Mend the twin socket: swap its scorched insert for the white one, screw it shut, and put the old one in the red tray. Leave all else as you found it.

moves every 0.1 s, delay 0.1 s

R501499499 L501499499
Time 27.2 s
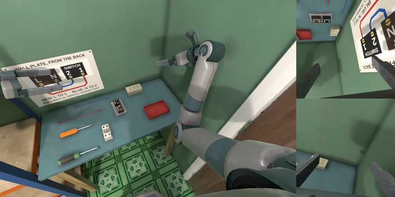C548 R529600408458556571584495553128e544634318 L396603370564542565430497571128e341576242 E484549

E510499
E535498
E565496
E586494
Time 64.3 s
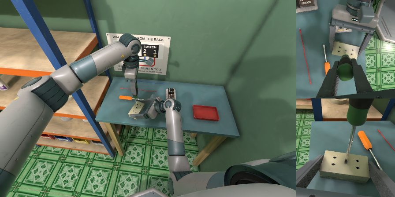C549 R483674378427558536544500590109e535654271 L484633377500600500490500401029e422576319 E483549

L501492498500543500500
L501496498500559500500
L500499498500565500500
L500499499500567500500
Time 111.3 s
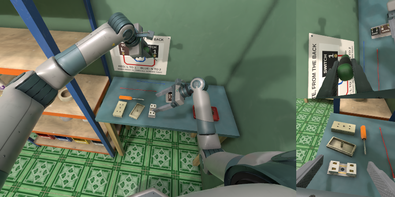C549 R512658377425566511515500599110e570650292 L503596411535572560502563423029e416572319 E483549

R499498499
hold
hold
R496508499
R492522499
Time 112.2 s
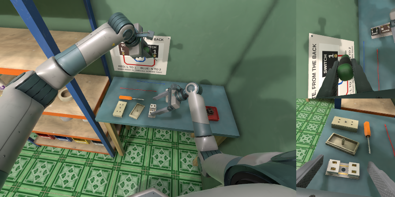C549 R508670377425565510514500599110e567651289 L502596412535572560502563423029e416572319 E483549

R495514499
hold
R499502499
hold
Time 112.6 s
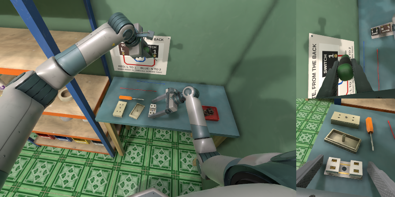C549 R507674377425566510514500599110e566652288 L502596412535572560502563423029e416572319 E483549

hold
hold
R500498499500501500460
R500498499500501500460
R500498499500500500460
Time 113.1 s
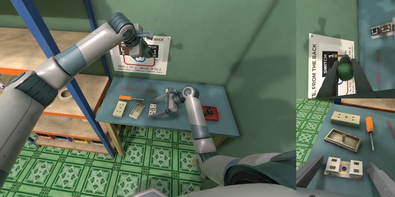C549 R507674377425566511515500599089e566652288 L503596412535572560502563423029e416572319 E483549

R499499499500500500460
R499497499500500500490
R499490499501500500490
R499481498501500500490
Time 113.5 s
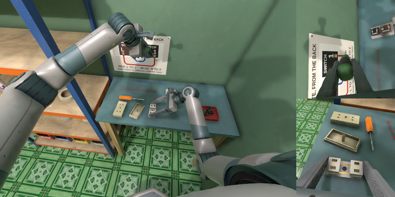C549 R507674377425566511515500599085e566652288 L503596412535572560502563423029e416572319 E483549

R498471499
R494466499500502500500
R479470500500507500500
R462479500500513500500
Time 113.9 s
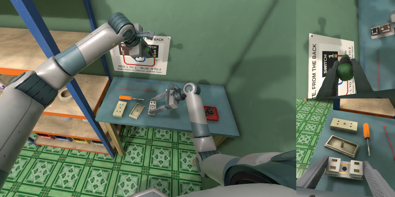C549 R503663378426566514519500598085e565651290 L502596411535572560502563423029e416572319 E483549

R449491500500517500500
R446499500500518500500
R452503500500517501500
R462503500500514501500
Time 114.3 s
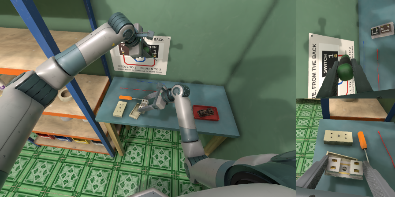C549 R488663378430566527536500593085e550653284 L503596412535572560502563423029e416572319 E483549

R477502499
hold
R497500499501501500500
hold
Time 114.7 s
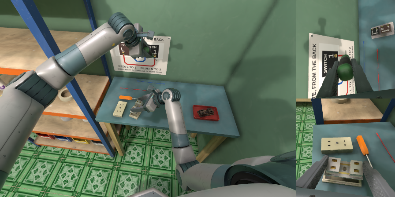C549 R482664378432566532543500590085e544654280 L503596412535572560502563423029e416572319 E483549

R500499499
hold
R500500499499500502500
R501501499498501505500
R502503499497501508500
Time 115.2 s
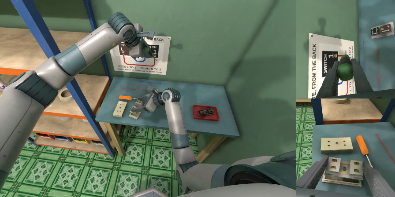C549 R483664378430564532543503590085e544654280 L503596412535572560502563423029e416572319 E483549

R502504498497500508500
R502504499498500507500
R501504499499500505500
R500506499
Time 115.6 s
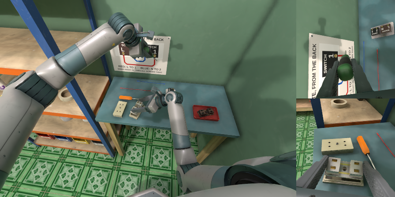C549 R483666378425559531543508590085e545654278 L503596412535572560502563423029e416572319 E483549

R499506499
R499506499
R499506499
R501505499
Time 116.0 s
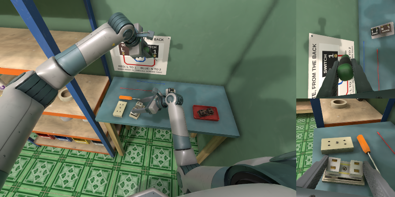C549 R483668378425558531543508590085e545655277 L503596412535572560502563423029e416572319 E483549

R502503499
R503502500
R502503500500500497500
R501504499502500492500
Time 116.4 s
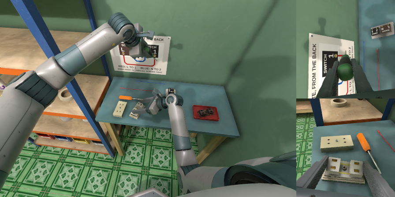C549 R484670379425559530543508590085e545655277 L503596412535572560502563423029e416572319 E483549

R499505499503500490500
R499505498503500492500
R499506498502500495500
R499507498502500497500
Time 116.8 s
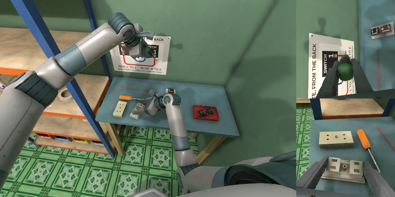C549 R484672378431565532544502590085e545655277 L503596412535572560502563423029e416572319 E483549

R499505499501500498500
R499503499
hold
hold
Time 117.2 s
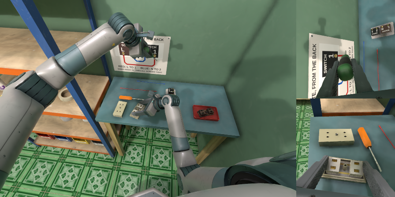C549 R483673378432566533544500590085e545655277 L503596412535572560502563423029e416572319 E483549

R500500499500500500540
R500500499500500500540
R500500499500500500540
R500500499500500500540
R500500499500500500540
R500499499500500500529
hold
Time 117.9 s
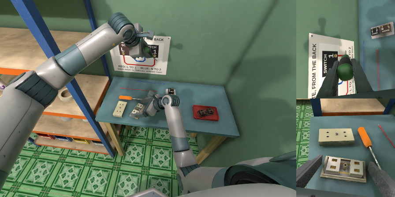C549 R483674378432566533544500590128e545655276 L503596412535572560502563423029e416572319 E483549

hold
R500496499
R504484497
R504470495501499500500
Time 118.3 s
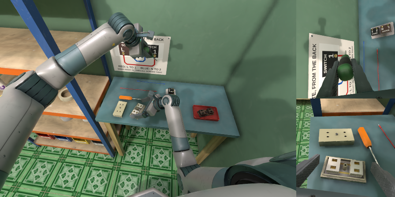C549 R484671378432566533543500590128e545655277 L503596412535572560502563423029e416572319 E483549

R495460495501495501500
R479460497501491503500
R460474500502487505500
R448490504502486506500
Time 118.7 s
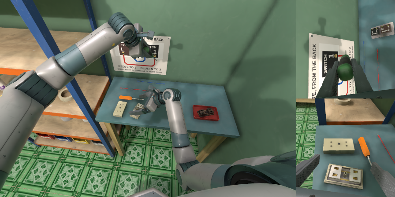C549 R479660378428563528536500593128e543653283 L502596412535572560502563423029e416572319 E483549

R446501505502486506500
R452504504502488505500
R469502502501492503500
R485501500
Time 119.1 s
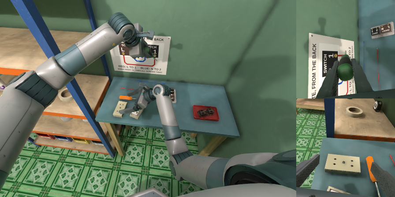C549 R462661379421559517522500598128e537650289 L503596411535572560502563423029e417572319 E483549

hold
R499499499
hold
hold
R496508500
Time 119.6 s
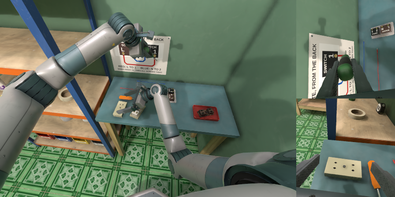C549 R462662379421558517521500598128e537649290 L503596411535572560502563423029e416572319 E483549

R491522501
R487533501
R486537501
R488531501
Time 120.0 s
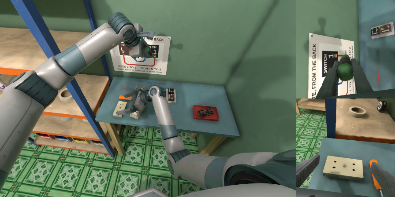C549 R459669380421558517521500598128e535649289 L503596411535572560502563423029e416572319 E483549

R491523500
R495513500
hold
R499502499501500500500
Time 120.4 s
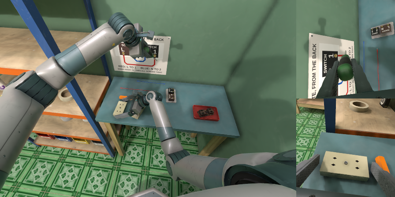C549 R456677380420558517521500598128e534649288 L503596411535572560502563423029e417572319 E483549

R500500499
hold
hold
hold
R500499499500500500460
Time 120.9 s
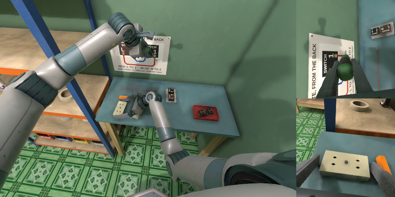C549 R456677380420558517521500598128e534649288 L503596411535572560502563423029e416572319 E483549

R500499499500500500460
R500499499500500500460
R500499499500500500490
R500499499500500500490
R500493499500500500490 L497501494498500502500
R500485499 L494504486494500504500
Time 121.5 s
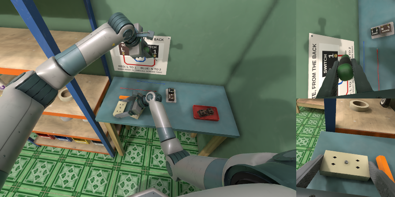C549 R456677380420558517521500598109e534649288 L503596411535572560502563423029e416572319 E483549

R501474499 L490507478489500507500
R504465499500501500500 L487510471484500509500
R517465498500504500500 L485511468482500510500
R535472496500508500500e515507490 L484511466481500510500
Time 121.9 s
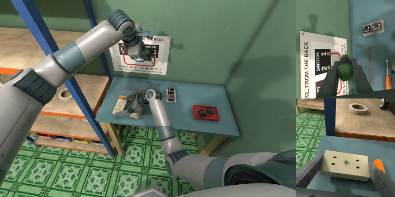C549 R457669380421558518522500598109e534649289 L499599405529582550498553415029e417568320 E483549

R551483494500512500500 L483511465481500511500
R559493493500514501500 L483511464481500511500
R557498494500514501500 L483510465481499511500
R550501495500512500500 L483510465481499511500
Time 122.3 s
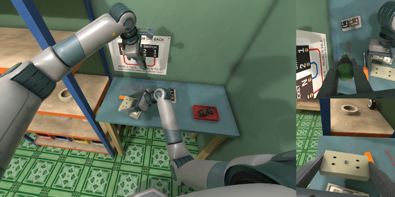C549 R473663379424558528535500594109e542653280 L493603394518593531492533406029e419563321 E483549

R534501496500508500500 L483511465481499511500
R519500498 L483511465482500511500e510490503
R507500498500502500500 L485516469484500509500e507489503
L488524476487500507500e504495501
